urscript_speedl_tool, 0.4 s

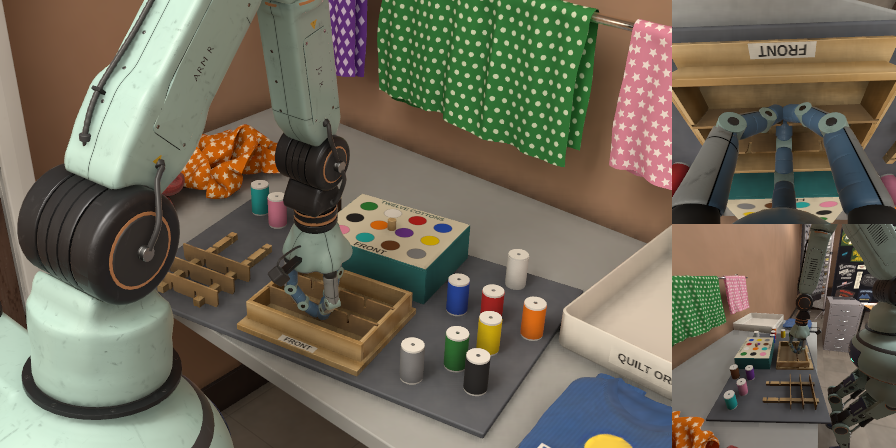R -23 776 1095, 3 100 7, -44 -5 89, 1, tips 0 -8 146, 6 2 145, -9 5 147. Base. Camera 1603, 0 50 86, 100 0 0

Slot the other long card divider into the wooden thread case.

speedl(in_tool([0.000, 0.000, 0.000, 0.00, 0.00, 0.00]), a=5)
rq_move(231)
set_thumb([0.000, -0.028, 0.005])
set_index([0.028, 0.016, 0.008])
set_middle([-0.028, 0.016, 0.006])
set_base([0.000, 0.000, 0.000])
